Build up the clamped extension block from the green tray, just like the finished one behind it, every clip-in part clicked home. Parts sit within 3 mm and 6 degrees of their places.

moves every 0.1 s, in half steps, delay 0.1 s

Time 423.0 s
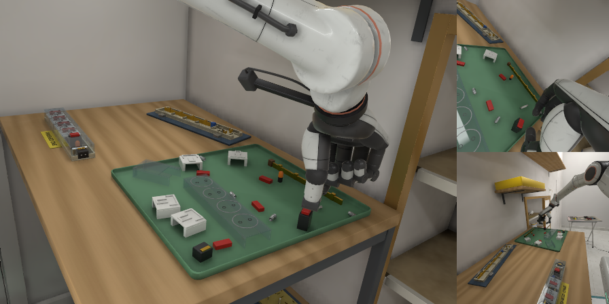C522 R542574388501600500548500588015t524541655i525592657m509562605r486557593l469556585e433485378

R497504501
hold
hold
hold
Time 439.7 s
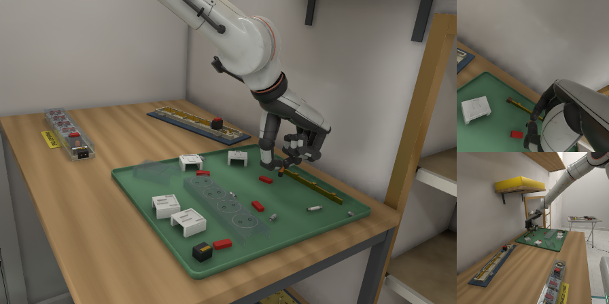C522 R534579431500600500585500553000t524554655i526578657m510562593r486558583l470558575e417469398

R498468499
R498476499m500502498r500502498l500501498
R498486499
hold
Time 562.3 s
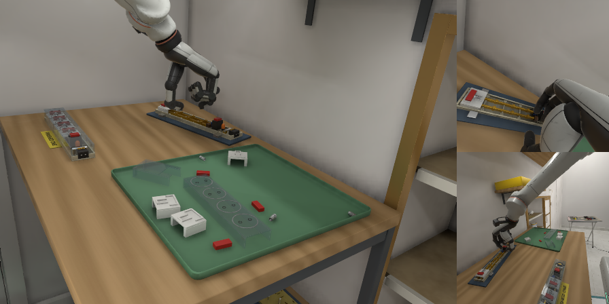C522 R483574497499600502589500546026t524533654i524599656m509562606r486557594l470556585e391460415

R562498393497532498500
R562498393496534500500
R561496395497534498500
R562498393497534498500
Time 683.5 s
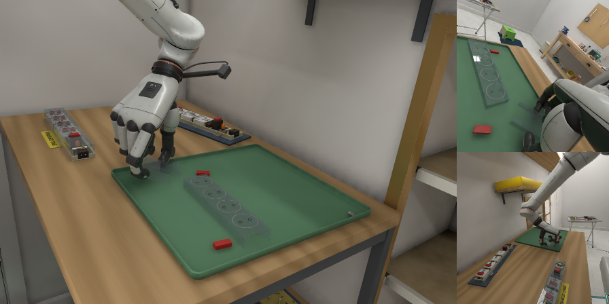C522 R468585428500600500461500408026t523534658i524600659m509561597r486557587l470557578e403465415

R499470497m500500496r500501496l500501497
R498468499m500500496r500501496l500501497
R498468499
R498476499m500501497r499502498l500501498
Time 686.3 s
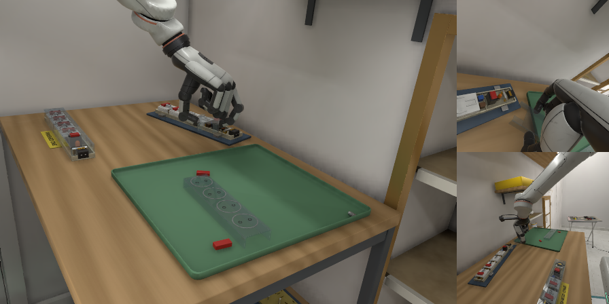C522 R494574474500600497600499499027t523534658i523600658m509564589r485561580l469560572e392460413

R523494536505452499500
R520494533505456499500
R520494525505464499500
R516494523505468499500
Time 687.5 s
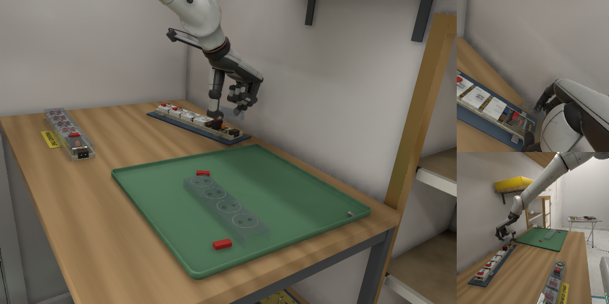C522 R505574494502600500567499574027t523534658i523600658m509564589r485561580l469560572e407467417

hold
hold
hold
R498502499502500504500
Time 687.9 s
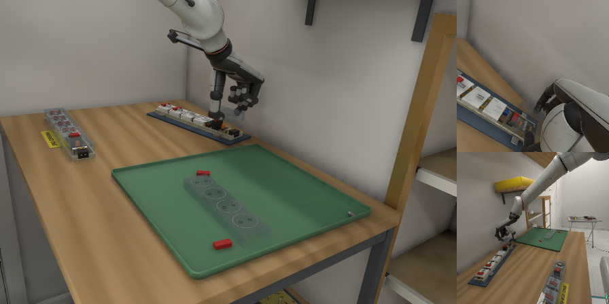C522 R506575495502600501566498575027t523534658i523600658m509564589r485561580l469560572e407467417

R497508498
R498512499501500505500
R498514499499500506500
R499516497
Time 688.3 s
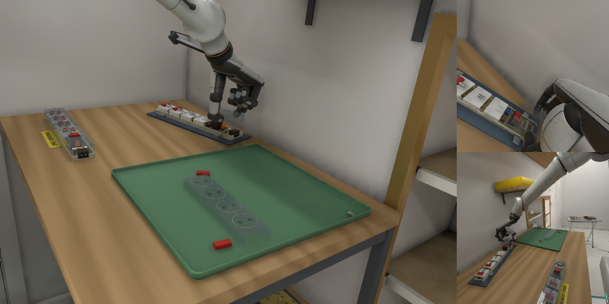C522 R505577495498600502566500575027t523534658i523600658m509564589r485561580l469560572e409469418

R498518499
R498518499
R498516499
R498510499
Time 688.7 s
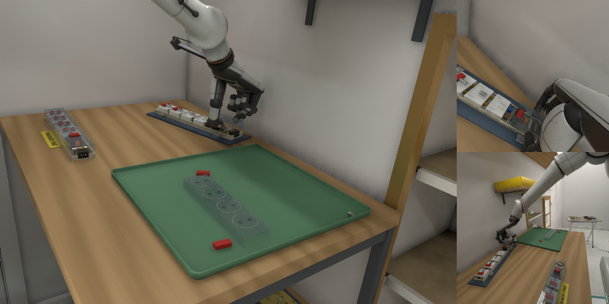C522 R505581495498600501566501575027t523534658i523600658m509564589r485561580l469560572e411470419

R497508501
R498506499
R498504499
hold
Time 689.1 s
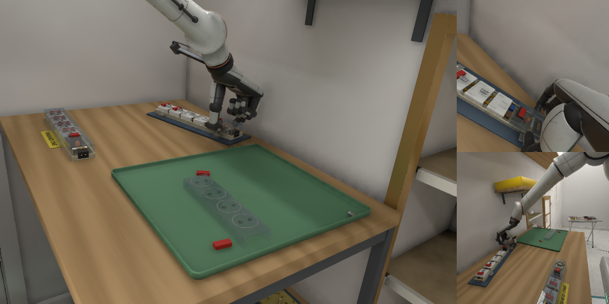C522 R505583495498600501566501575027t523534658i523600658m509564589r485561580l469560572e411470419

hold
R499498497
R499494497
R499492497
R501494498
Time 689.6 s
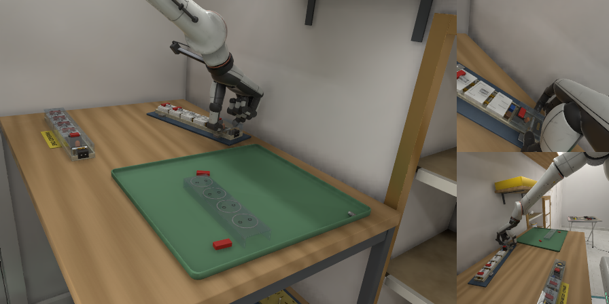C522 R505582495498600501566501575027t523534658i523600658m509564589r485561580l469560572e411470419

R501500498
R498506499
R499508497
R499508497
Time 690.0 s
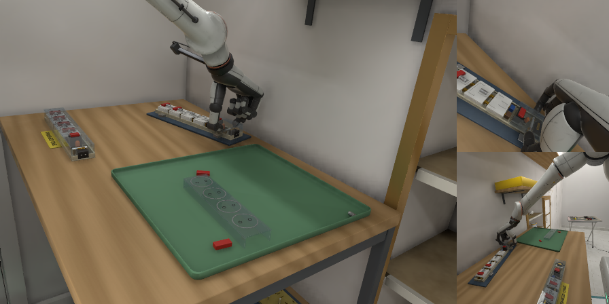C522 R505583495498600501566501575027t523534657i523600658m509564589r485561580l469560572e411470419

R498514496
R498520496t501516495i502486496r500501499
R496524495
R496528495
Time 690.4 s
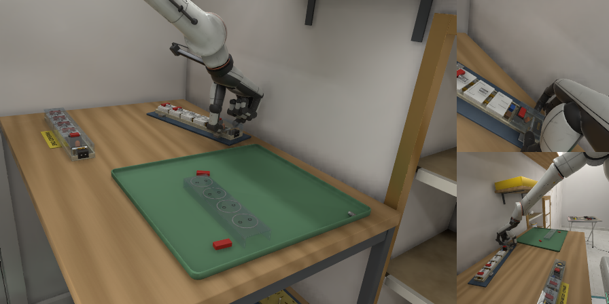C522 R505584495498600502566500575027t523534656i523599657m509564589r486561579l469560572e412470419

Ri502486495
hold
Rt500515498i502486496
hold
Rt500511499i501489498
R498510496t500504500i500496500
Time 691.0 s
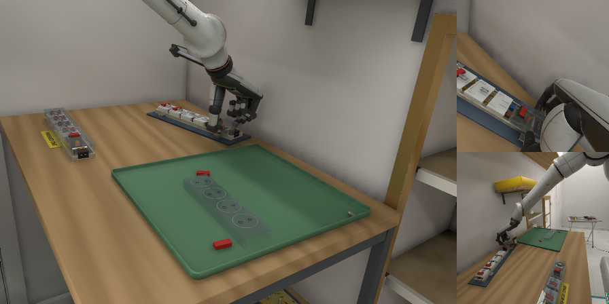C522 R505584495499600502566500575027t524534655i523600656m509564589r486561579l469560572e412471419

R498498496t500500501i500501500
R498496496t498499502
Rt498499504i499501502
R498492496t501498504
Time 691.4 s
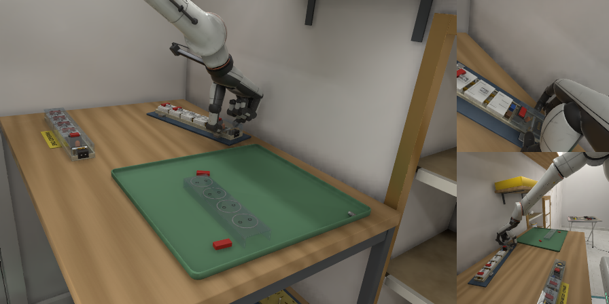C522 R505583495498600501566501575030t523532657i523602656m509564589r486561579l469560572e411470419

R498488496t501499503
R499482497t499500500
R501478498t499501499
R499472497i500498500
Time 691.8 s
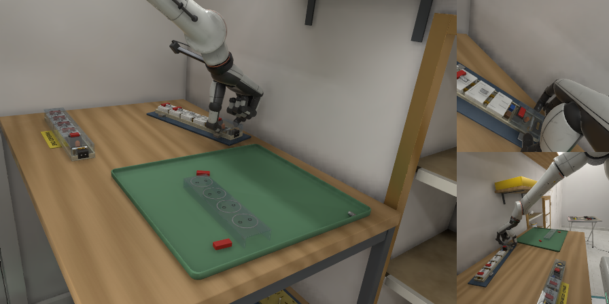C522 R505581495498600501566501575031t522531660i523603659m509564589r486561579l469560572e410469418

R498474499t501500499
R498482499i500501502m500499503r500499502l500499502
Rt500499500m500499508r500498506l501497504
Rm500499508r500495507l501497508
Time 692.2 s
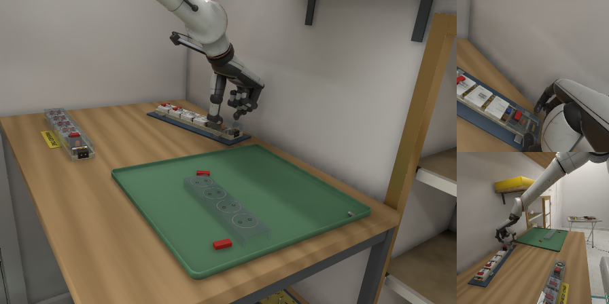C522 R505577495498600501566501575030t523531659i523603660m509563591r486560581l468559573e409468418

Rt500498500m500500509r500498508l501499505
R499498497t501502496i501498496m500499510r500499509l501499508
R497498489500504500500t501508496i501492496
R495498476500508500500t500500499i499500500
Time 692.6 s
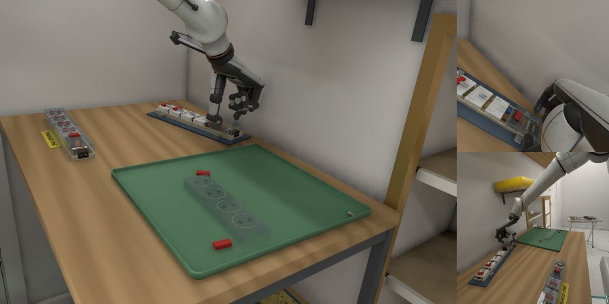C522 R505577495498600501566501575029t523532657i523602658m509562604r486557592l470556583e409468417

R491496451498516499500t500504499i500497500m500500499r500500499l500500499
R487498427498526499500t500497499i501496499m500501500r500500501l501500500
R481496406498534499500t500504498i501492498r500500501
R477496389498540499500t500501499i501494498m500500501r500500501l500500501
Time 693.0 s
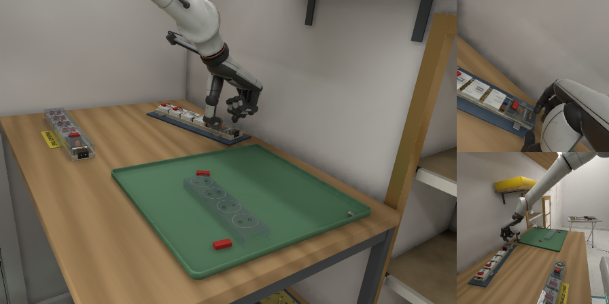C522 R503577483498600501577501564024t523534655i524596657m509562605r486557594l470556584e401463411

R476494382498542499500t501510497i502488496m500500497r500500497l500500498
R475496379497544501500t500502500i500499500m500500501r500500499l500499500
R476498378496544500500t501503501m500500501l500500501
R477498380495544501500r500500502l500500501
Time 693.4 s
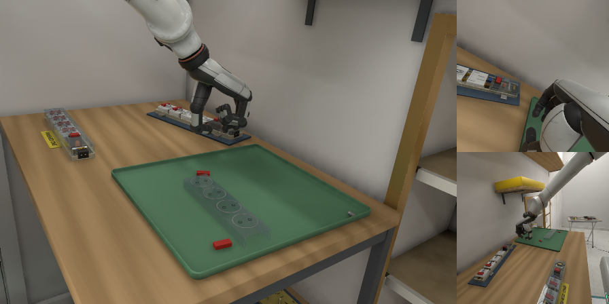C522 R498576458499600503593500536014t524540654i525589656m509562605r486557593l470555584e389457402

R479500388495540501500r500500501
R482504399493536500500
R484512421493528500500
R488516445496520500500
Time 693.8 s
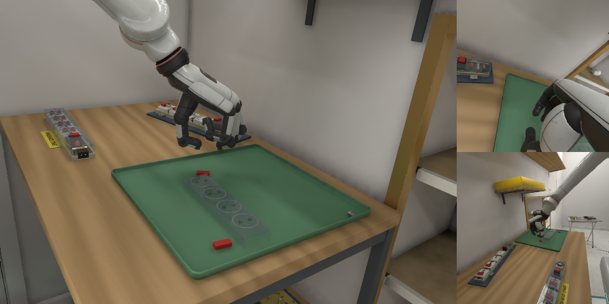C522 R494577435500600502600500508015t524541655i524592657m509562605r486557594l469555585e381455397

R495518469497512501500
R498514487
R500508496
hold
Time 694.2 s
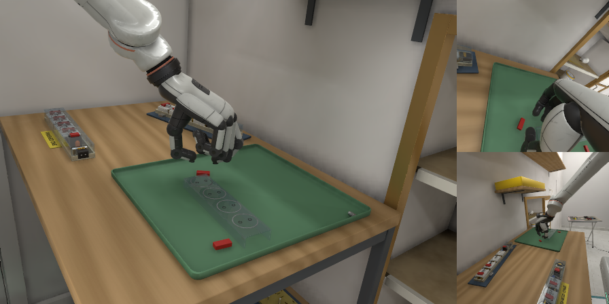C522 R493580429500600501600500500015t524541655i524592657m509562605r486557594l469555585e382455397

hold
hold
R499506509498502499500
R498514520
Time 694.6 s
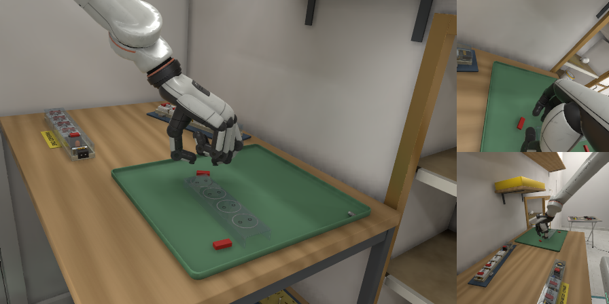C522 R493581429500600501600500500015t524541655i524592657m509562605r486557594l469555585e382455398

R498518520
R499518513498500499500
R499518506
R499516502
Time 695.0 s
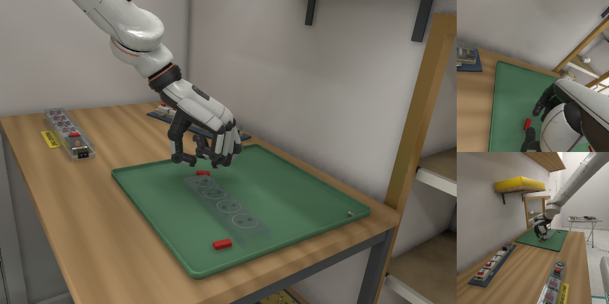C522 R493584433500600499600500499015t524541655i524592657m509562605r486557594l469555585e385456399

R499514497
R499508497
R498502499
hold
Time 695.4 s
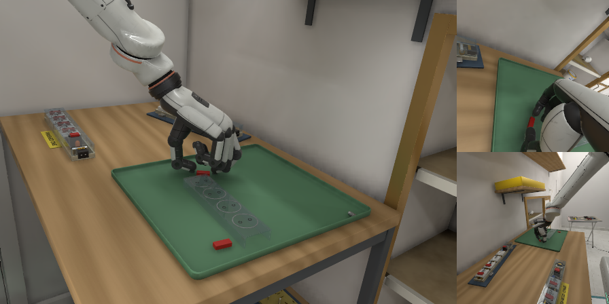C522 R493587433500600499600500499015t524541655i524592657m509562605r486557594l469555585e387456400

hold
hold
Rt500505500i501495500
hold
Ri501495500
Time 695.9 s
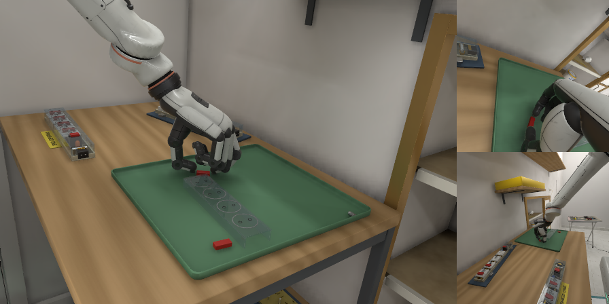C522 R493587433500600499600500499009t524544655i525588657m509562605r486557594l469555585e387456400

Rt500503500i500495500
Rt500500499i500498499r500500499
Rt500502497i500496497m500500496r500501497l501501497
Rt501505497i501495497m500499495r500500496l501501496
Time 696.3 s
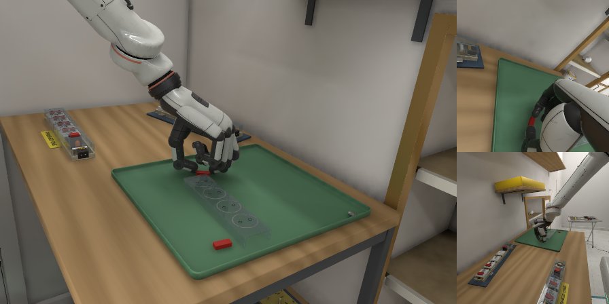C522 R493587433500600499600500499010t524544655i525587657m509562604r486557593l470556584e387456400

Rm500500495r500500496
Rt501507498i501494498m500500495r500500496l501501496
Rm500500496r500500496
Rm500500496r500501496l501501497
